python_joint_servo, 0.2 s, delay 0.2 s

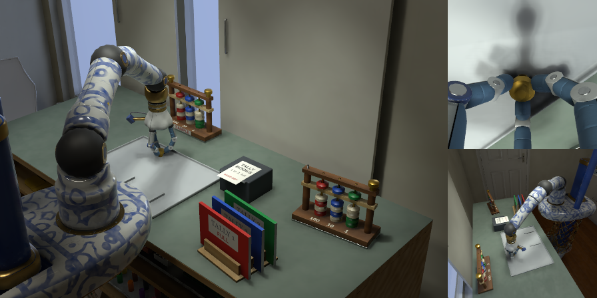R joints -43 69 -18 59 21 55 8, 557 346 28, 0 0 -100, 96 27 0, 21, tips 0 -19 146, 16 10 145, -15 9 145. Torso joints 572. Base. Camera -572 -1082 1029, 62 62 -49, 70 -71 -1
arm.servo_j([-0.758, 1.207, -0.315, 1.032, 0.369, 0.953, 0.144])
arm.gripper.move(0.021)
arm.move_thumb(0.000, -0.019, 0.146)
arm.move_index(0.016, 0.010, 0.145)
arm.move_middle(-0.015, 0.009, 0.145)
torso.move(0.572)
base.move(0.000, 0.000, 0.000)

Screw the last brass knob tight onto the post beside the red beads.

arm.servo_j([-0.752, 1.154, -0.315, 1.074, 0.358, 0.964, 0.115])
arm.gripper.move(0.006)
arm.move_thumb(0.000, 0.000, 0.136)
arm.move_index(-0.007, -0.004, 0.131)
arm.move_middle(0.008, -0.005, 0.130)
